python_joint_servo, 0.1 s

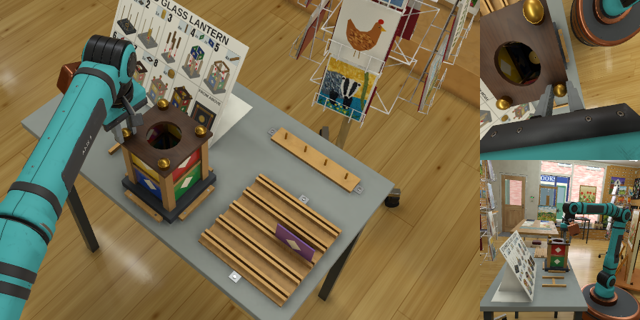R joints -26 -10 101 0 89 -60, 504 217 214, 0 0 -100, -100 8 0, 25. Camera 78 -397 1172, 46 32 -83, 62 -78 4
arm.servo_j([-0.455, -0.171, 1.764, 0.000, 1.552, -1.040])
arm.gripper.move(0.025)

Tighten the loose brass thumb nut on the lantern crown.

arm.servo_j([-0.455, -0.172, 1.765, 0.000, 1.544, -0.481])
arm.gripper.move(0.000)
